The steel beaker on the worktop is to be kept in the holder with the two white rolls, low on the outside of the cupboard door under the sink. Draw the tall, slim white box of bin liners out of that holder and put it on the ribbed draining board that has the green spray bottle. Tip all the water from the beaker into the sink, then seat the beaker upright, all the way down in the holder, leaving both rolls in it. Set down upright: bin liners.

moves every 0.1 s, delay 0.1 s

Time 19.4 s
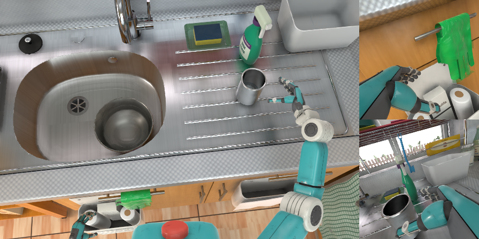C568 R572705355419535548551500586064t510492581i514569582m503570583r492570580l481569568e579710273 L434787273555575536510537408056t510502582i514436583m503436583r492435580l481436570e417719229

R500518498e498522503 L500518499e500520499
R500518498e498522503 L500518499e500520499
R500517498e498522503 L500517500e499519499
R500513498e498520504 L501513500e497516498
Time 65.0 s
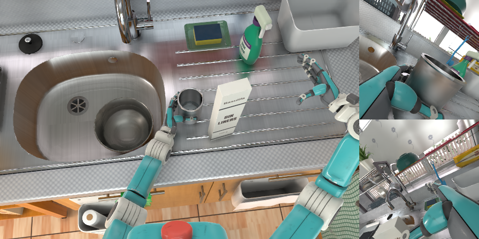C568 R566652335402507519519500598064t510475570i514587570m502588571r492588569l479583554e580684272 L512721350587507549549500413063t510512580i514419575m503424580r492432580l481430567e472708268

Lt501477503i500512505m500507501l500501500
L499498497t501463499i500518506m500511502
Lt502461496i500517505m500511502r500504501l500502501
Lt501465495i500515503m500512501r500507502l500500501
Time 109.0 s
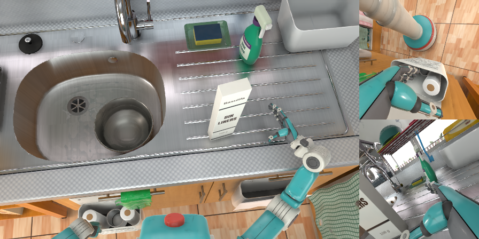C568 R566715334402507519519500598064t510475570i514587570m502588571r492588569l479583554e580751277 L424795270442576527425436516063t510507581i514431582m503430583r492430580l482432568e413719234

L498497497
hold
hold
hold
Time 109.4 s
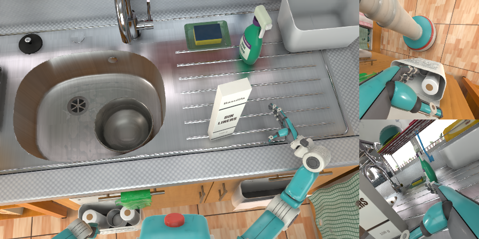C568 R566715334402507519519500598064t510475570i514587570m502588571r492588569l479583554e580751277 L423794269441576527425436516063t510508581i514431582m503430583r492430580l482431568e414716234

hold
hold
hold
hold
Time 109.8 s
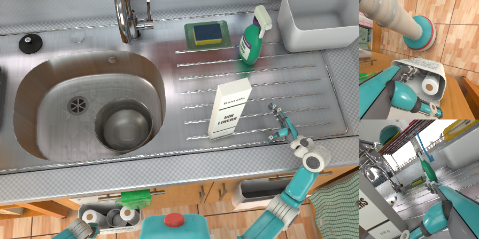C568 R566715334402507519519500598064t510475570i514587570m502588571r492588569l479583554e580751277 L423794269441576527425436516063t510508581i514431582m503430583r492430580l482431568e414717234

hold
hold
hold
hold
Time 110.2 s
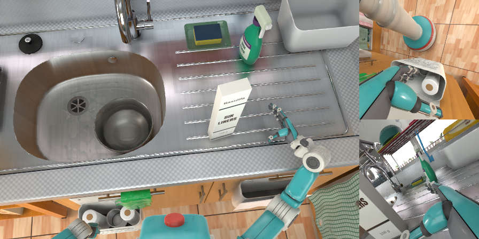C568 R566715334402507519519500598064t510475570i514587570m502588571r492588569l479583554e580751277 L423794269441576527425436516063t510508581i514431582m503430583r492430580l482431568e414717234

hold
hold
hold
hold
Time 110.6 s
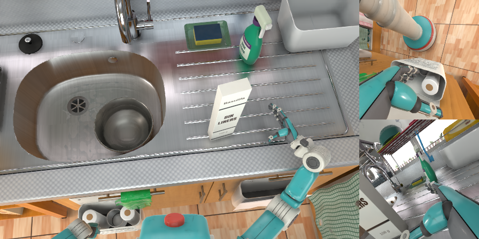C568 R566715334402507519519500598064t510475570i514587570m502588571r492588569l479583554e580751277 L423794269441576527425436516063t510508581i514431582m503430583r492430580l482431568e414717234

done
